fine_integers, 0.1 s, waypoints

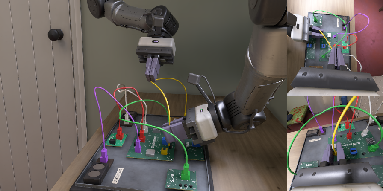R -22 -84 84, -56 73 -39, 79 61 0, 13. L 22 25 199, -58 -34 -74, -51 86 0, 1. Base. Camera -476 -478 344, 66 70 -27, 73 -68 1
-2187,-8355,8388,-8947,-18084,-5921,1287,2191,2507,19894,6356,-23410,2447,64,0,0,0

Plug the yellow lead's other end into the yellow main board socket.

-2649,-8083,8195,-8859,-18125,-5853,0,1728,2632,19586,6265,-23450,2416,0,12,36,-7
